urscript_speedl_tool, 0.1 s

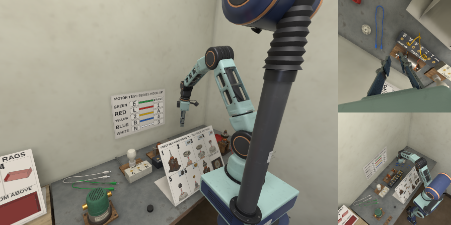R 102 438 1011, -5 99 15, -3 15 -99, 29. Base. Camera 671, 1 34 94, 100 -2 0

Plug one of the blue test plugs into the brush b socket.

speedl(in_tool([0.075, -0.095, 0.075, 0.01, -0.65, 0.34]), a=5)
rq_move(201)
set_base([0.000, 0.000, 0.00])
